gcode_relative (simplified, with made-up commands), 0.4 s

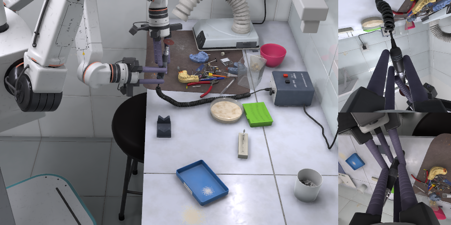R 537 -168 198, -9 -29 -95, -26 93 -26, 28. L 529 -181 158, 94 -27 -19, 27 96 2, 38. Camera -247 -1356 1153, 44 63 -64, 83 -55 3

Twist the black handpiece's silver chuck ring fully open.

T1 G91 G1 X-2.4 Y-0.4 Z0.3 A2.8 B-1.7 C16.0 S17.3
T2 G91 G1 X0.0 Y0.0 Z0.0 A0.0 B0.0 C0.0 S29.3
